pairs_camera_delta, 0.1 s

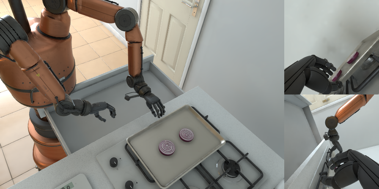R -154 101 986, 38 70 60, 77 -60 20, 26, tips 13 20 104, 18 59 105, 3 58 105, -10 60 102. L 72 99 1056, 36 92 15, -48 5 88, 26, tips 12 -20 104, 18 -59 105, 3 -58 105, -10 -59 102. Camera 1839, 9 -66 -74

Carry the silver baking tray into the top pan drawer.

R: position x=+0 y=+0 z=+0 grip=+1 thumb thumb_x=+0 thumb_y=+0 thumb_z=+0 index index_x=+0 index_y=-1 index_z=+0 middle middle_x=+0 middle_y=+0 middle_z=+0 ring ring_x=+0 ring_y=+0 ring_z=+0 | L: position x=+7 y=+20 z=+4 rotation rx=+0.0 ry=+0.0 rz=-0.1 grip=+1 thumb thumb_x=+0 thumb_y=+0 thumb_z=+0 index index_x=+0 index_y=+0 index_z=+0 middle middle_x=+0 middle_y=+0 middle_z=+1 ring ring_x=+0 ring_y=+0 ring_z=+0
